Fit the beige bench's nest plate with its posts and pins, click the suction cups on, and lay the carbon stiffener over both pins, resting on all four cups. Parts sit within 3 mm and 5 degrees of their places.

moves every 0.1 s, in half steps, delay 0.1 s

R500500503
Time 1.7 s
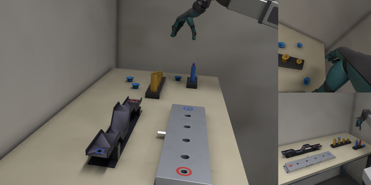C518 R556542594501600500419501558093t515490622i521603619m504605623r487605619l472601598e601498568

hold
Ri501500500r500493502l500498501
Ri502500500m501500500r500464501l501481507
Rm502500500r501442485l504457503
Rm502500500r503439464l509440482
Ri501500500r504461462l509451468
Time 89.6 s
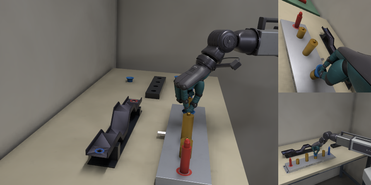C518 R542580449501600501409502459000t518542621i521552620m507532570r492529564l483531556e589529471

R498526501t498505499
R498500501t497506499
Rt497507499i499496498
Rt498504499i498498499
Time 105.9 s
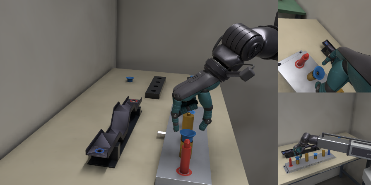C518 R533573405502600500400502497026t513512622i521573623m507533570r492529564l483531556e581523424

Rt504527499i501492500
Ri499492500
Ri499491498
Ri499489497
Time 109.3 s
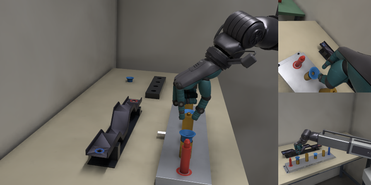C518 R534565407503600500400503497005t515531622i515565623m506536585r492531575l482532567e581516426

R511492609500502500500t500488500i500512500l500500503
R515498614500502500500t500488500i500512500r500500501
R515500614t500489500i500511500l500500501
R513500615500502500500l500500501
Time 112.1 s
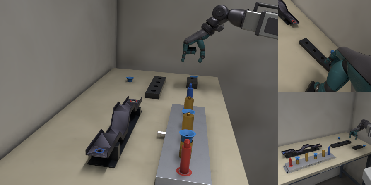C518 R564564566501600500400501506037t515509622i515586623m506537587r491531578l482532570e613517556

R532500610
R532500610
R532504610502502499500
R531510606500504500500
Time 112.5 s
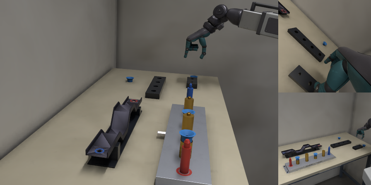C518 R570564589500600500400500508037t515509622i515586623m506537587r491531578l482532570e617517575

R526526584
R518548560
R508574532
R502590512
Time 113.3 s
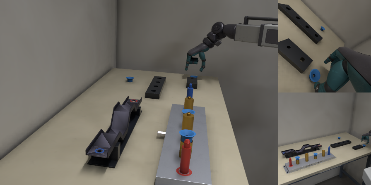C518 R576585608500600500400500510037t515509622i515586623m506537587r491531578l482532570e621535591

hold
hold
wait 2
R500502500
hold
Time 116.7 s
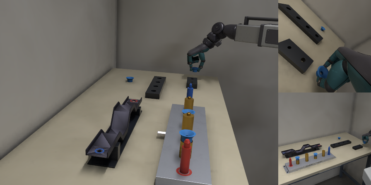C518 R576582607500600501400500510007t515524621i516559622m506532576r492529568l484530559e621534590

R497406487500498500500
R489430455500494500500m500500497r500500497l500501499
R480454421500488500500
R475478399499486498500r500500497
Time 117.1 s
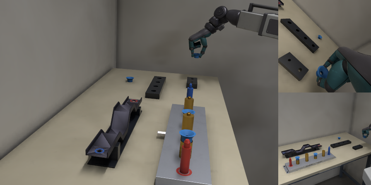C518 R575565601500600501400500507006t515524621i516559622m507532572r492528566l483531557e621518586

R473494390499484498500m500501498
R474500388498484501500
R474500388498484501500
R474500388497484500500
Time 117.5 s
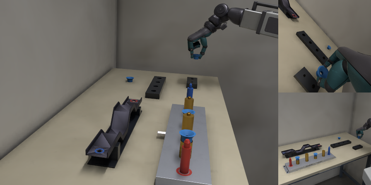C518 R569563578500600501400500496007t515524621i516559622m507533570r492528564l483531557e617516570

R474500388497484500500
R474500388498484501500
R474498388498484501500
R472498389498484501500
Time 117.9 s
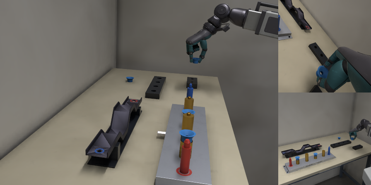C518 R564563554500600501401501485007t515524621i516559622m507533570r492528564l483531556e613516552

R471498387497484500500
R474500388497484500500
R474500388497484500500
R474500388498484501500
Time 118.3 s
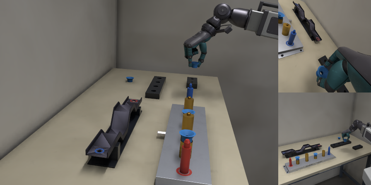C518 R559563530501600501404501473007t515524621i516559622m507533570r492528564l483531556e608516535

R472498389498484501500
R474498388498484501500
R473498390497484500500
R473500390497484500500
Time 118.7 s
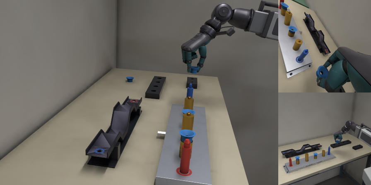C518 R553562506500600502407501463007t515524621i516559622m507533570r492528564l483531556e603515518

R472500389497484500500
R474500388498484501500
R475502392498484501500
R477510408497486500500
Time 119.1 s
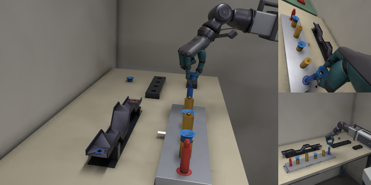C518 R548562482500600502412501452007t515524621i516559622m507533570r492528564l483531556e596515502

R480522431497490500500
R488538463
R496548488498498501500
R498534501
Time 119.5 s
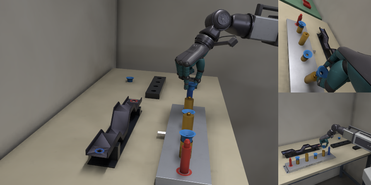C518 R545568470501600501415501447007t515524621i516559622m507533570r492528564l483531556e591519490

R501514504
hold
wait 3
R498500504
R498498504
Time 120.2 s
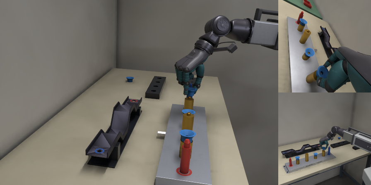C518 R545571470500600501415500447007t515524621i516559622m507533570r492528564l483531556e591523490

hold
hold
R500500503
hold
R500502503498500504500
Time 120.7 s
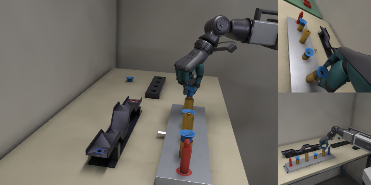C518 R545571470500600501415500447007t515524621i516559622m507533570r492528564l483531556e591522491

R500504503496500508500
R501506504496500508500
R501508504497500505500
R500510503
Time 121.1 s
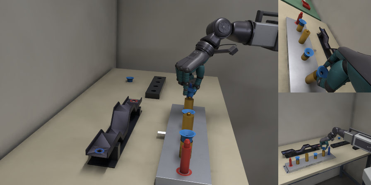C518 R544572470495600499415496447007t515524621i516559622m507533570r492528564l483531556e593524491

R500512503
R500512503
R500510503t503518495i502489497
R500498503
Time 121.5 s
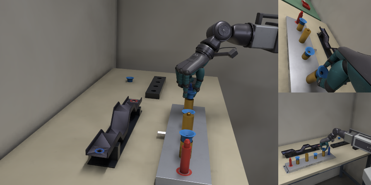C518 R545575470495600498415495447008t515523621i516560622m507533570r492528564l483531556e594526492

hold
hold
hold
hold
hold
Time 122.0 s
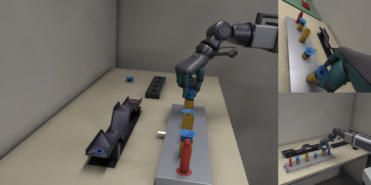C518 R545574470495600498415495447010t516522622i516561622m507533570r492528564l483531556e594526492

Rt498491500i499503500
hold
Rt498491500i499503500
Rt498493500i499504500
R498500501t499494500i500504500
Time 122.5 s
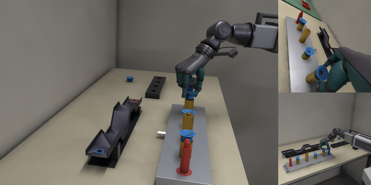C518 R545574470495600498415495447020t515514622i515564622m507533570r492528564l483531556e594526492

hold
Ri502504500
Rt499499500i502504500
Rt499499500
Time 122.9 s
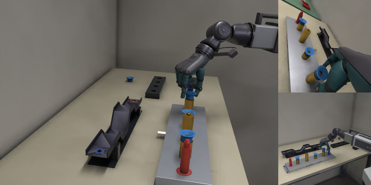C518 R544574470495600498415495447027t514509622i516569623m507533570r492528564l483531556e593526492

Ri502504500
Ri503504500
hold
R500496503i502500500
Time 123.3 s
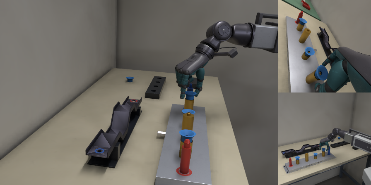C518 R544574470495600498415495447030t513508622i519573623m507533570r492528564l483531556e593526492

R500484503
R501472504502500499500
R505474506504500492500
R508484509506500485500
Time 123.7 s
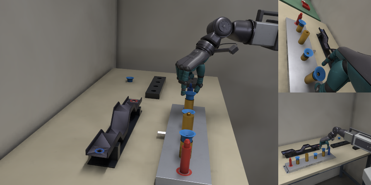C518 R545570470496600499415496447029t513508622i521573623m507533570r492528564l483531556e593524492

R505492509
hold
hold
hold
Rt502514500i501492500
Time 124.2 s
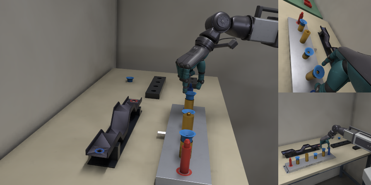C518 R546569471502600501415502447029t513508622i521573623m507533570r492528564l483531556e591520492

Rt504531498i501490499
Rt505533498i501489499
Rt503523498i499487497
Ri499488497
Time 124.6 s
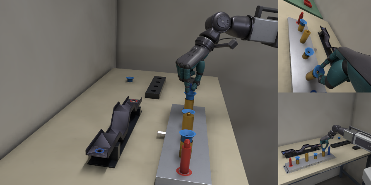C518 R546569471502600501415502447000t516533621i522563623m507533570r492528564l483531556e591520491

R500498503t500504500
hold
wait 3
R498502501
R498508501
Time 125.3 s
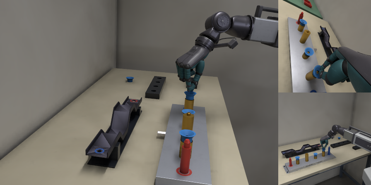C518 R546569471502600501415502447000t517542621i521554621m507533570r492528564l483531556e591520492

R498510501
R498512501
R500512503
R500512503
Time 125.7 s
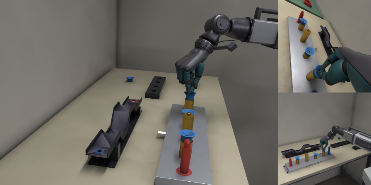C518 R546571471502600501415502447000t517542621i521554621m507533570r492528564l483531556e591522491

R500512503
R500516503t500502499i500496499
R500518503t499503499i500496499
R500522503t498504499i500495499
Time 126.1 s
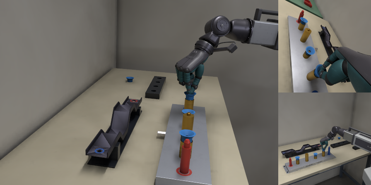C518 R546572471501600501415502447000t518543621i521552620m507533570r492528564l483531556e591523491

R500526503
R498500501t497506499
Rt496507499i501500500
R500502503t496502499i500500499
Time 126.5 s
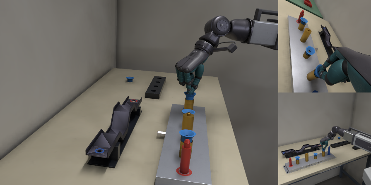C518 R545572471502600501415502447000t517542621i521552620m507533570r492528564l483531556e591523491

hold
Rt497502498i499498499
hold
R500498503t498502499r500500499
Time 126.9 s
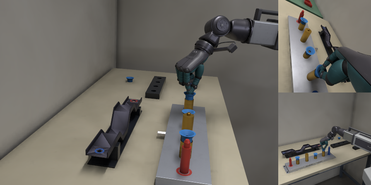C518 R546572471502600501415502447000t516543621i521553620m507533570r492528564l483531556e591523491

R500484503t500501500i500499500
R500468503t500494501i499508502m500501506r500500503l500500502
R501460504t500487501i499516502m500501509r499501506l500499506
R500462503t500482501i497521502m500502509l500500506
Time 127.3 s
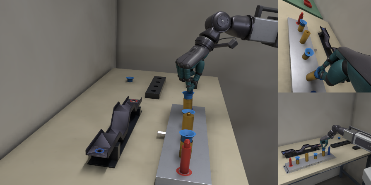C518 R546568471502600501415502447000t515540621i520557621m507533573r492528566l483531557e591520491

R500476503t500482500i496521501m500503509r499502509l499501509
Rt500484500i496518500m500502508
Rt500487500i497515499r500502506
Rt500488500i499513498m500501504l500501502
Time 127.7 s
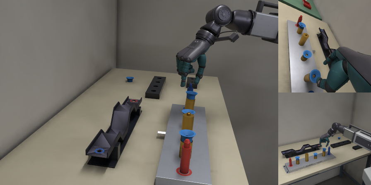C518 R546564471502600501415502447025t515519622i516582623m507536584r491530576l482532567e591516491

Ri500508499l500501504
Rt500495500i500503500 B504502500
Ri500499500 B515508500
Ri500497500 B529515500
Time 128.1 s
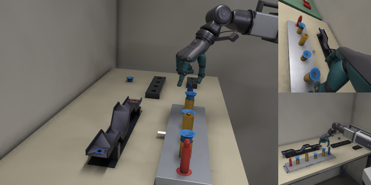C518 R545563471502600501415502447040t515510622i516592622m507536587r492532578l482532570e591516491

R493504503500500497500i500497500 B541521500
B548524500
Ri500498501 B551526500
Ri500497501 B549525500
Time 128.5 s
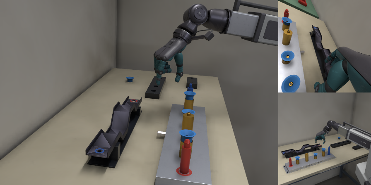C518 R525564474503600502415503447039t515509622i516589622m507536587r492532578l482532570e573516494

B542522500
B530516500
B516508500
Ri499500500
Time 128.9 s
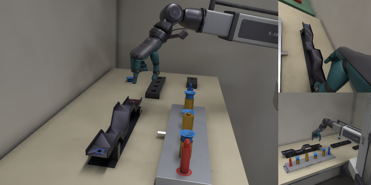C518 R507564477503600502415503447037t515509622i516586623m507536587r492532578l482532570e554516496

hold
hold
hold
hold
